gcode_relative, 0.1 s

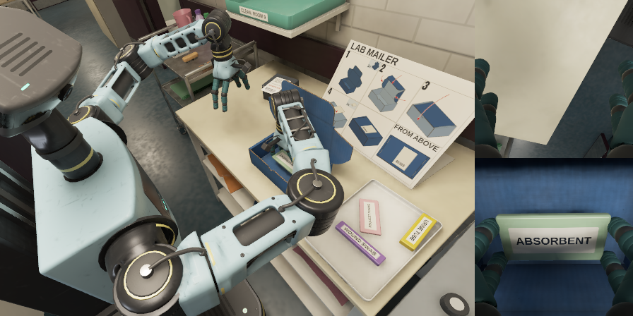R 514 -2 54, 0 -1 -100, 0 100 -1, 95, tips 19 -56 131, 19 55 131, -19 55 131, -19 -56 131. L 480 229 212, -1 0 -100, -94 -35 1, 112, tips 19 66 131, 19 -66 131, -19 -66 131, -19 66 131. Base. Camera 162 -411 673, 27 63 -73, 81 -56 -17

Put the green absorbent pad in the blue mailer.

T1 G91 G1 X-0.2 Y-0.5 Z-7.5 A0.0 B0.0 C0.0 S79.9
